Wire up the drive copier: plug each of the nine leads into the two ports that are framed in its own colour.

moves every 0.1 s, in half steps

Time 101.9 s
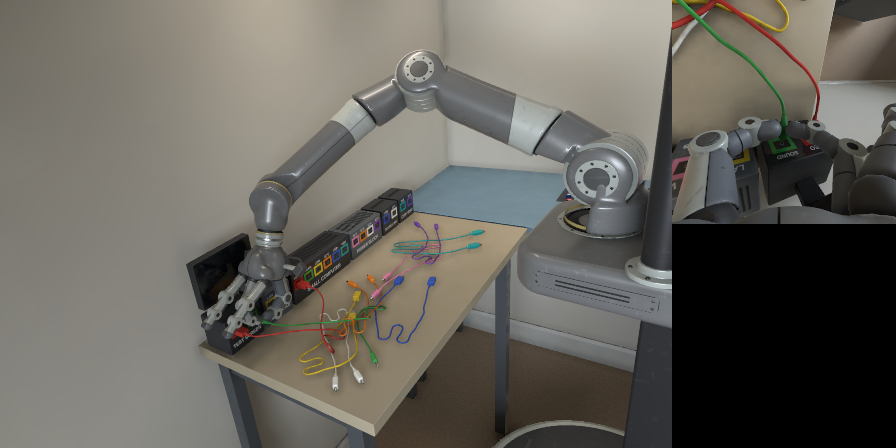C523 R437652476478593470446462425004t500484656i530625656m500512659r470626655e538540514

R492500507
R491500508
R489500507
R488500508500500500500
R487500510
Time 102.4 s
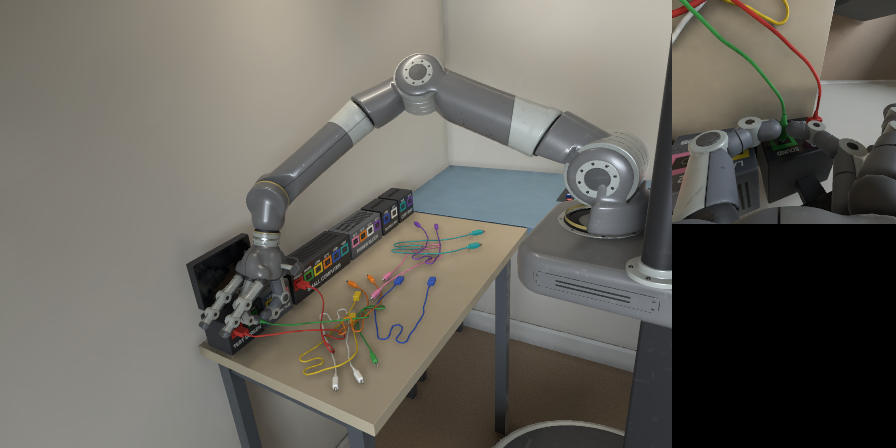C523 R436652477478593470446463425004t500484656i530625656m500512659r470626655e537542514

R487500510
R489500507
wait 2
R492500509
hold
R492502507
R492500507
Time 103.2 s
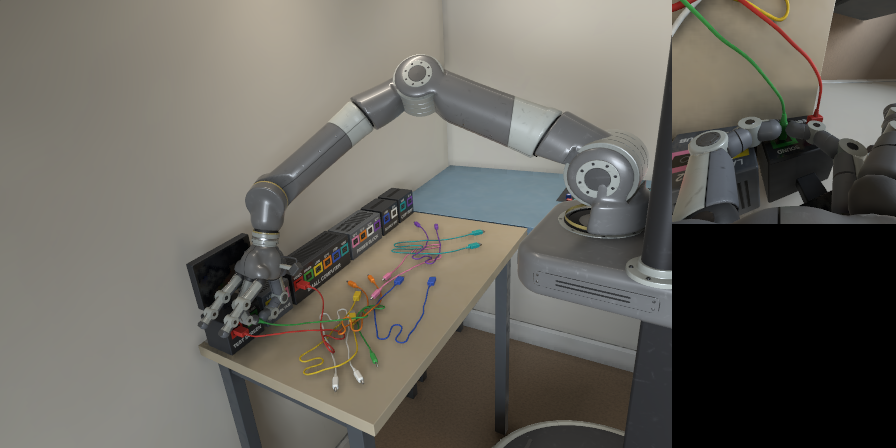C523 R435652477478593470446462425004t500484656i530625656m500512659r470626655e537542513

R492496507
hold
R492498507
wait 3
R496500505t500507496m500487493
R499500502t500499500m500499500
Rt500498500m500501500
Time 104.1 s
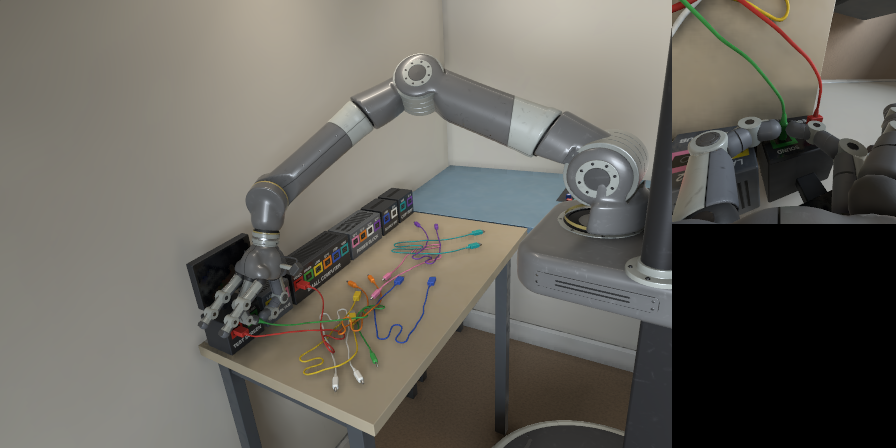C523 R435652477477593470446463425006t500484657i530625656m500513660r470626655e537542513

R499498502t500497500m500502500
R501488498t500497500m500503500
R507476498t500497500m500503499
R519474502501504498500
R531478507503510497500m500502500r500499501
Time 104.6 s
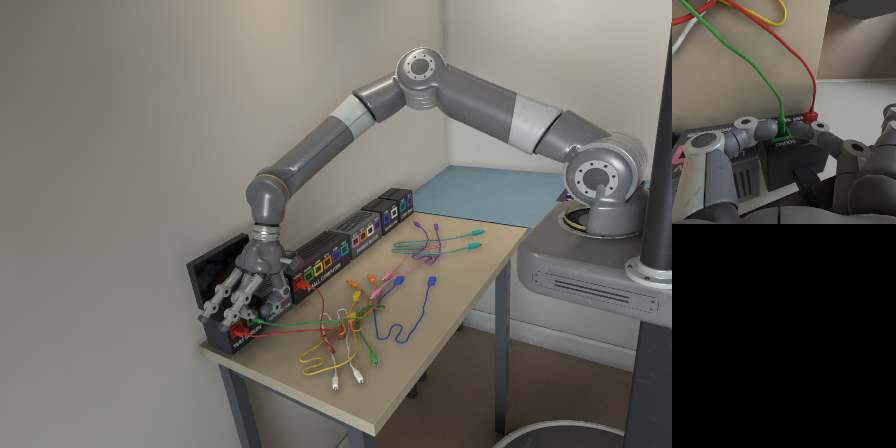C523 R437648478477593471445463425014t500480657i530625656m500517659r470626655e539538513

R548488513503516497500t500499501m500502501
R565498524504522495500e541450507
R583502534505528494500
R596502537506534492500
R607502540508536491500
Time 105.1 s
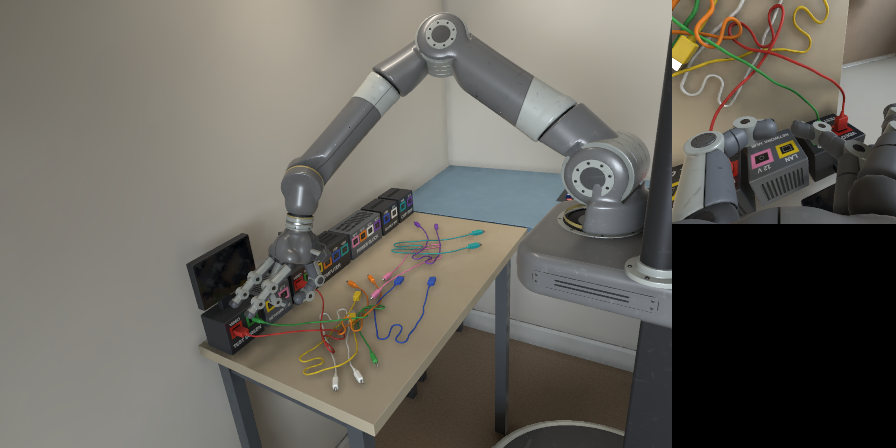C523 R457647485476595480427469440017t500479657i530625656m500519660r470625656e551522513

R610502542507538488500
R609504544506538487500
R608504541504538488500
R608504541504538488500
R610502542506538487500
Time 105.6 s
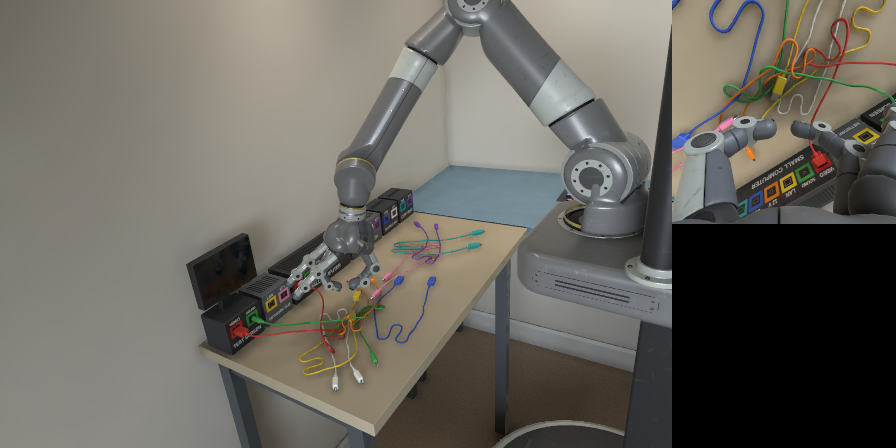C523 R488648497480598494407479470017t500479658i530625656m500519660r470625656e565505504

R610504542503538487500
R610504542501538486500
R609504544501538486500
R605502541500538487500
R596502537500534487500
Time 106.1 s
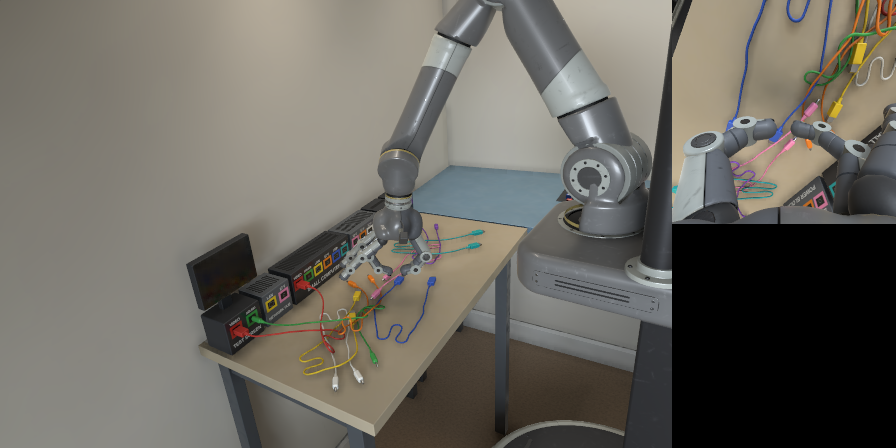C523 R519649509491600500401491507017t500479658i530625656m500519660r470625656e577497498

R585504532499528489500
R567512526498522490500
R551518520498518493500
R530526514501512496500
R513528506
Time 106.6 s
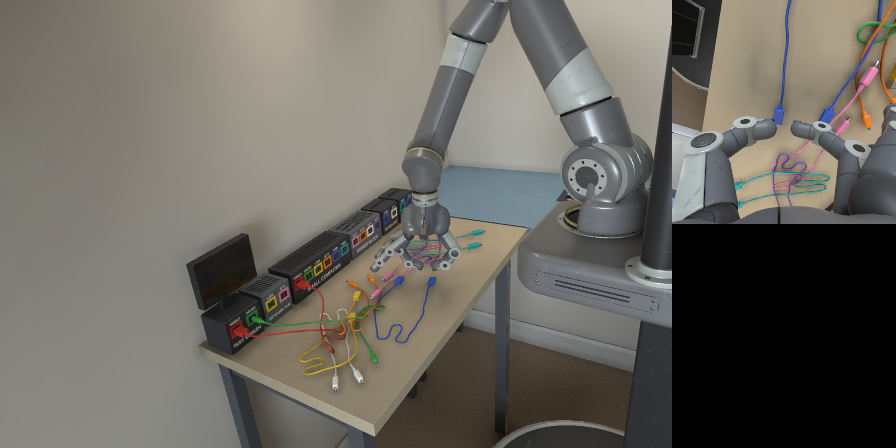C523 R536653516497600500404497527017t500479658i530625656m500519660r470625656e580496499

R504518501
hold
R500500500
hold
R498500499498500499500
